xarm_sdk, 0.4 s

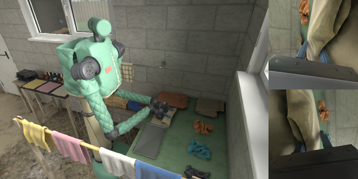R 600 209 844, 93 1 -37, 37 -1 93, 43. L 602 332 843, 93 0 -37, -37 0 -93, 35. Base. Camera 836 -1029 1974, -37 77 -53, 92 40 -6
right.set_servo_cartesian([600.0, 208.8, 843.8, 111.9, -0.5, 90.2])
right.set_gripper_position(333)
left.set_servo_cartesian([601.5, 332.0, 843.0, -112.0, 0.0, -90.0])
left.set_gripper_position(273)
base.move(0.0, 0.0, 0.0)

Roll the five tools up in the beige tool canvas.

right.set_servo_cartesian([599.6, 208.8, 843.8, 112.0, -0.3, 90.3])
right.set_gripper_position(316)
left.set_servo_cartesian([600.9, 331.8, 843.7, -111.9, 0.0, -90.0])
left.set_gripper_position(238)
